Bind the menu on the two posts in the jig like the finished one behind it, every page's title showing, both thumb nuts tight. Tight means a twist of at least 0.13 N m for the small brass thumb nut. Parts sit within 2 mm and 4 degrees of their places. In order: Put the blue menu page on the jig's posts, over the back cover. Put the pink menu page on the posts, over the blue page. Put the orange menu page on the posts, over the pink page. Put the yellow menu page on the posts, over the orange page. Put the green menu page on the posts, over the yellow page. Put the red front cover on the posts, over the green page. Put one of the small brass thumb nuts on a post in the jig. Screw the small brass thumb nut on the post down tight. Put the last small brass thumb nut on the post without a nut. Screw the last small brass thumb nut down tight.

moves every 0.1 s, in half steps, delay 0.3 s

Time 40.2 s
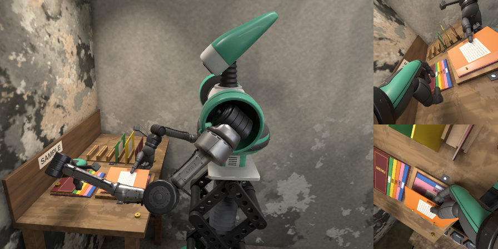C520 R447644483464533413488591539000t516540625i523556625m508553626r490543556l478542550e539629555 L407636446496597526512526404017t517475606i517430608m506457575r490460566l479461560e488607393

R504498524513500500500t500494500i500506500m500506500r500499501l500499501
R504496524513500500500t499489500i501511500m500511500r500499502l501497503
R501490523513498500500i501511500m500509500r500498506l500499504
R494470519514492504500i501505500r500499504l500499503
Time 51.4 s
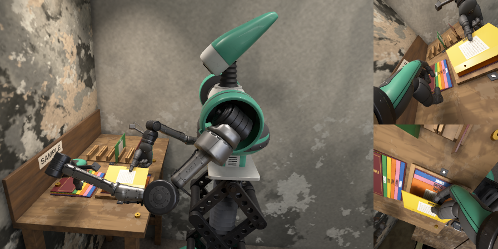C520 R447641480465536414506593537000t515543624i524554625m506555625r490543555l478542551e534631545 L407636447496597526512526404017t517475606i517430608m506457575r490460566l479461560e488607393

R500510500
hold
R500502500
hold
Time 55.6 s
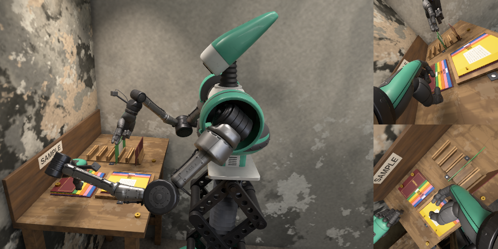C520 R426613498486559420458569559022t515528624i523565625m506566625r490541566l478539559e503616559 L407637447497597526512526404017t517475606i517430608m506457575r490460566l479461560e488607393

R488518559519458534500e538504534
R488518565525456536500e538502534
R490516571530456539500e540500533
R492514572533458537500e540496533
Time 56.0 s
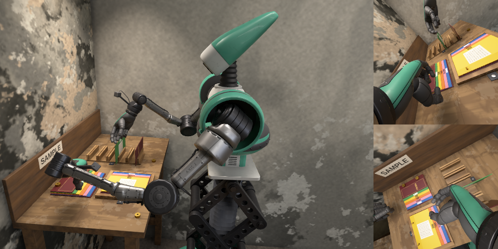C520 R424617509496566425428550548022t515528624i523565625m506566625r490541566l478539559e510617566 L407636447496597526512526404017t517475606i517430608m506457575r490460566l479461560e488607393

R493512570535462537500e538494532
R493510568537464534500e535494529
R493508563535468530500e532494525
R493504557532472527500e526492523
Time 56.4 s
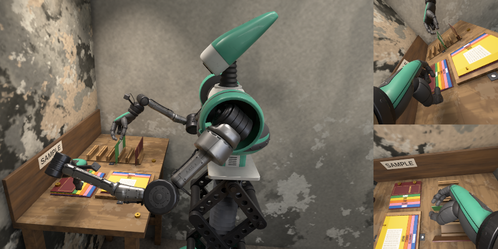C520 R422621525496582442406517530022t515528624i523565625m506566625r490541566l478539559e519616573 L407636447496597526512526404017t517475606i517430608m506457575r490460566l479461560e488607393

R495502548528478522500e523492518
R497502537523484518500e517494513
R498500526516488511500e511496509
R500500513510494505500
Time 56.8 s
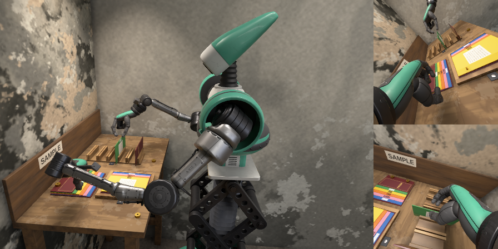C520 R420622538489592462401492510022t515528624i523565625m506566625r490541566l478539559e524614578 L407636447497597526512526404017t517475606i517430608m506457575r490460566l479461560e488607393

R500498506503498503500
hold
R500500500500500500500
hold
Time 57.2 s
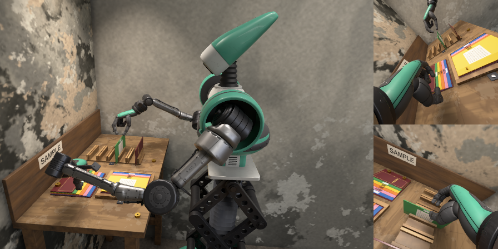C520 R420623542486594469401486504022t515528624i523565625m506566625r490541566l478539559e526613579 L407636447496597526512526404017t517475606i517430608m506457575r490460566l479461560e488607393

R502502499t500503500i500498500m500497500
R502512499t500505500i500496500m500495500
R502524499m500495500
R500540500t500504500i500496500m500495500
R501546502t500504500i500496500m500495500
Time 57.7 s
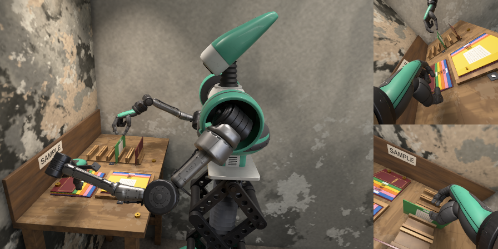C520 R420623542486594470401486503019t515530624i523564625m506564625r490541566l478539559e527614579 L407636447496597526512526404017t517475606i517430608m506457575r490460566l479461560e488607393

R501542502t500504500i500496500m500495500
R500528500t500504500i500496500m500495500
R502514499t500504500i500496500m500495500
Rt500504500i500496500m500495500
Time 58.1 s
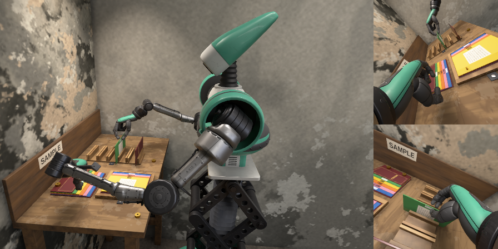C520 R420632542486594469401486503008t515535624i523559625m506557625r490541566l478539559e530616578 L407636447496597526512526404017t517475606i517430608m506457575r490460566l479461560e488607393

Rt500501500i500495500m500499500
Rt500507498i500497499m500496498
Rt502520492i498493496m499491494r500500498l501500498
Rt504531484i497488493m499485491r500500497
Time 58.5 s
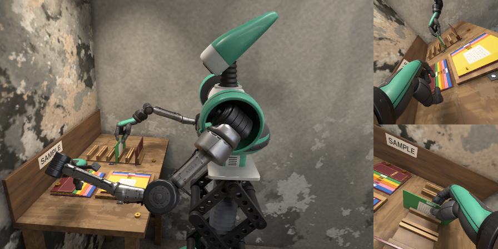C520 R420634542486594469401486503000t515538625i524554626m506553626r490541566l478539559e530616577 L407636447496597526512526404017t517475606i517430608m506457575r490460566l479461560e488607393

Rt504532483i497486493m499484491l501500497
Rr500500497
Rm501484491l500500498
Rt504530484r499500497l500500498
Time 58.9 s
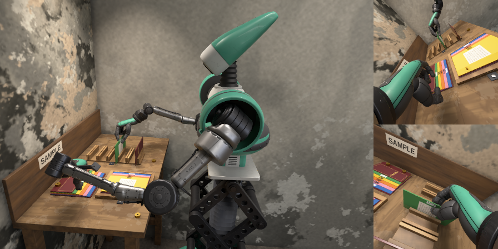C520 R420634542486594469401486503000t515541624i524553625m504552625r491541564l479539558e530616577 L407636447497597526512526404017t517475606i517430608m506457575r490460566l479461560e488607393

Rr499500497l500501498
R500498500
Ri494486493r500501497l500501498
hold
hold
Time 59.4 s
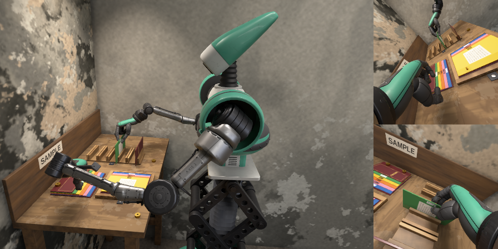C520 R420634542486594469401486504000t516541624i526553624m505552625r490540560l479540554e530616577 L407636447496597526512526404017t517475606i517430608m506457575r490460566l479461560e488607393

R500496500m500484490r500501498l500501498
R499484498t505528486i500485494
R499470496
R501456496499504496500t504527486i499486494m500485491r500501500
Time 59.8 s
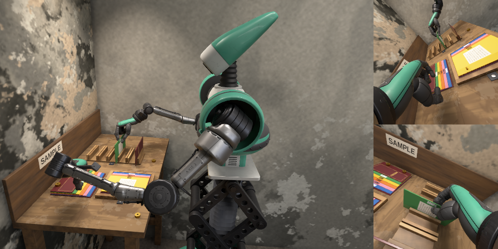C520 R420634542486594469401486503000t514542623i520553624m505552625r490541557l478541552e530616577 L407636447496597526512526404017t517475606i517430608m506457575r490460566l479461560e488607393

R502446493496508493500
R501442489489514487500t503527487i497487494
R501446485486520482500m500486492
R503450478483524480500
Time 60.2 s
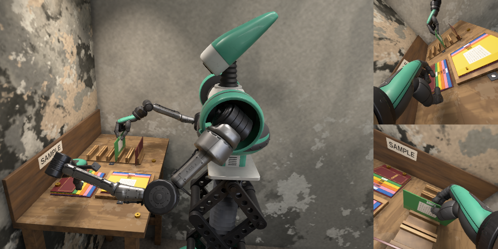C520 R420627542486594469401488505000t515541624i524553625m505552625r490542556l478542551e526614578 L407636447496597526512526404017t517475606i517430608m506457575r490460566l479461560e488607393

R505454471483526480500
R508460466482526478500
R509464463482524478500
R512470458482524478500
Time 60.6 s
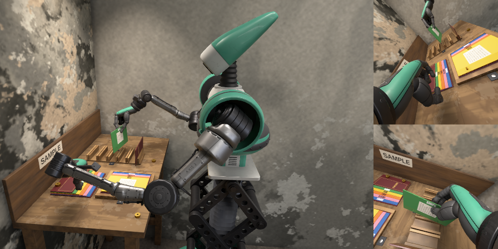C520 R421616537493591460402502522000t515541624i525553625m505552625r490543556l478542551e517614575 L407636447496597526512526404017t517475606i517430608m506457575r490460566l479461560e488607393

R514476453482524478500
R517482448483524480500
R518488446483526480500
R522496444481526481500e483508468
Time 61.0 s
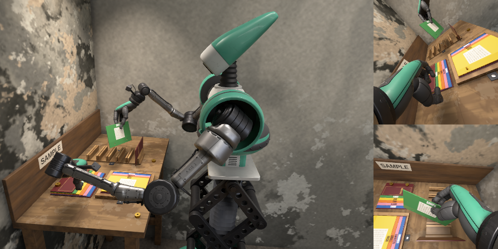C520 R423608528498586449410521538000t515541624i525553625m504552625r490543556l478542551e509614569 L407636447496597526512526404017t517475606i517430608m506457575r490460566l479461560e488607393

R524502444481526481500e489502485
R526508445481526481500e494496500
R526512445479526482500e498496507
R528518444479526482500e503496508
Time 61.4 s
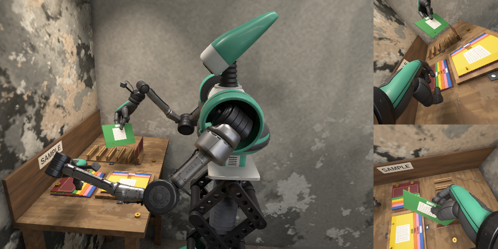C520 R427606516499578437423539550000t515541624i525553625m504552625r490543556l478542551e505615563 L407636446496597526512526404017t517475606i517430608m506457575r490460566l479461560e488607393

R530524444479526482500e506500504
R530530444480526483500e513514489
R531534446480526483500i496486493
R529538448480526483500
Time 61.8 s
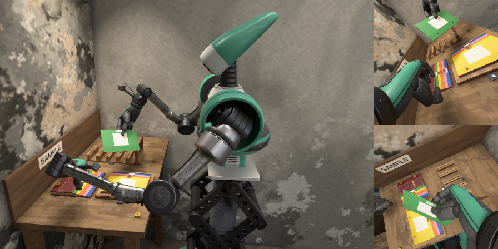C520 R433609503495568427440556557000t515541624i525553625m504552625r490543556l478542551e505614565 L407636447496597526512526404017t517475606i517430608m506457575r490460566l479461560e488607393

R530542450480526483500
R529544453480526483500
R528546457478526484500
R525548462478526484500
